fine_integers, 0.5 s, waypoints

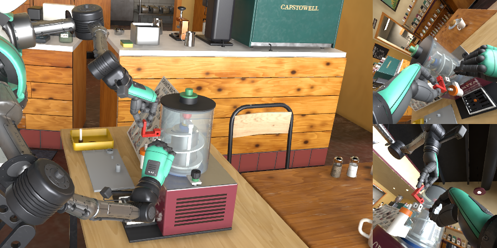R 471 -105 253, 55 82 -14, 8 11 99, 2, tips 15 35 124, 16 60 125, 7 45 62, -10 43 56, -22 42 51. L 434 -40 313, 11 22 -97, -99 -9 -13, 0, tips 16 -36 124, 16 -53 126, 6 -45 63, -10 -43 56, -22 -42 51. Base. Camera 117 -1238 790, 32 88 -36, 95 -32 8
47090,-10530,25305,6186,20277,17711,239,1536,3543,12386,1553,6022,12520,666,4542,6221,-1007,4323,5568,-2190,4170,5074,43424,-4026,31299,-21504,19447,988,0,1559,-3559,12422,1632,-5322,12552,645,-4467,6256,-1021,-4270,5603,-2187,-4176,5081,0,0,0

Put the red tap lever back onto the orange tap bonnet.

47125,-10141,25323,6157,20288,17860,0,1654,4722,11990,1751,4637,12026,661,4550,6225,-1020,4350,5554,-2150,4170,5069,43298,-4455,30749,-21226,19660,1051,0,1900,-4928,11974,1855,-4007,11986,642,-4469,6248,-1035,-4297,5596,-2136,-4139,5126,4,6,0
